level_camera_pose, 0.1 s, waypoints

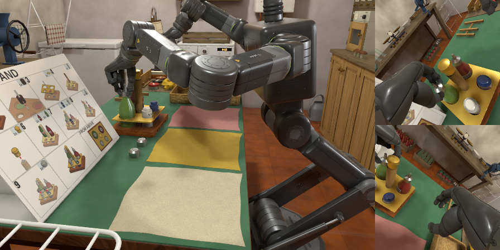R -85 193 1144, 0 100 0, -99 0 14, 46, tips 15 16 124, 24 77 126, 6 77 125, -10 40 66, -22 39 59. L -201 250 948, -1 100 8, 74 6 -67, 16, tips 14 -31 124, 23 -63 125, 6 -63 124, -10 -43 56, -22 -42 51. Base. Camera 385, 0 36 93, 100 0 0
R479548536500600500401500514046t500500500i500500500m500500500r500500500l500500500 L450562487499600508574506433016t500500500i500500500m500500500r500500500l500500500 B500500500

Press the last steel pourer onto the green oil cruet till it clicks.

R479548536500600500401500514045r500501500l501501499 L450564487499600506574505433002t503475491i498515494m500511495r501501501l501500500
